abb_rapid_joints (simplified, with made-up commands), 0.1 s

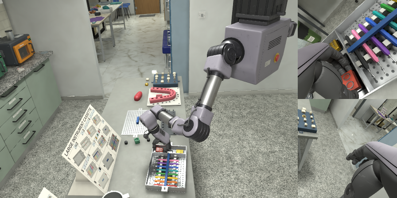R joints 2 81 92 80 -56 2, 489 -630 332, 0 0 -100, 100 0 0, 96, tips 15 -12 123, 26 105 124, 5 106 125, -16 106 122, -40 102 103. L joints -22 45 108 63 -92 -129, 248 440 26, 24 9 -97, 73 64 24, 39, tips 14 -18 125, 23 -72 125, 5 -71 124, -12 -43 56, -28 -40 51. Torso joints 786. Base. Camera -514 1097 946, 68 -54 -50, -66 -75 -8
T_ROB_R: MoveAbsJ [2.3,81.1,92.0,79.8,-55.6,2.3], v10, fine, tool0;
T_ROB_R: g_MoveTo 96.0;
T_ROB_R: Set_thumb [15.0,-12.1,123.1];
T_ROB_R: Set_index [25.9,105.4,124.4];
T_ROB_R: Set_middle [5.0,106.3,125.3];
T_ROB_R: Set_ring [-16.1,106.2,121.7];
T_ROB_R: Set_little [-39.7,102.0,103.2];
T_ROB_L: MoveAbsJ [-21.6,45.1,108.0,62.8,-92.2,-129.3], v10, fine, tool0;
T_ROB_L: g_MoveTo 38.8;
T_ROB_L: Set_thumb [14.5,-17.8,124.6];
T_ROB_L: Set_index [22.8,-72.2,125.0];
T_ROB_L: Set_middle [5.0,-70.9,124.0];
T_ROB_L: Set_ring [-11.8,-42.7,55.6];
T_ROB_L: Set_little [-27.7,-39.9,51.0];
Set_torso [785.7];
Set_base [0.0,0.0,0.0];

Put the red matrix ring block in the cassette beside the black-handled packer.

T_ROB_R: Set_thumb [15.0,-12.0,123.1];
T_ROB_L: MoveAbsJ [-22.1,45.9,108.7,63.4,-91.8,-128.6], v40, fine, tool0;
T_ROB_L: g_MoveTo 41.2;
T_ROB_L: Set_thumb [14.5,-18.3,123.7];
T_ROB_L: Set_index [22.8,-74.7,125.0];
T_ROB_L: Set_middle [5.0,-75.1,124.7];
T_ROB_L: Set_ring [-11.7,-42.8,55.6];
T_ROB_L: Set_little [-27.5,-40.0,50.9];
Set_base [-0.2,-0.1,0.0];
